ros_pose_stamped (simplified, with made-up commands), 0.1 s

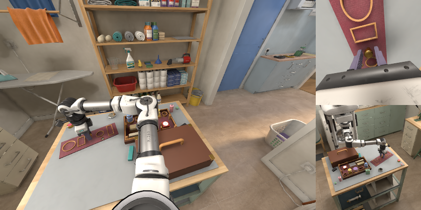R 718 273 39, 0 0 -100, 96 27 0, 34. Base. Camera 253 -22 568, 76 -20 -62, -26 -97 0
pose: {position: {x: 0.7179, y: 0.2728, z: 0.0394}, orientation: {x: -0.604, y: -0.797, z: -0.001, w: 0.001}}
gripper: {position: 0.0344}
base: {forward: 0.0000, left: 0.0000, turn_left: 0.000}

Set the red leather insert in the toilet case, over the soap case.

pose: {position: {x: 0.7179, y: 0.2728, z: 0.0395}, orientation: {x: -0.604, y: -0.797, z: -0.002, w: 0.001}}
gripper: {position: 0.0210}
base: {forward: 0.0000, left: -0.0002, turn_left: 0.000}
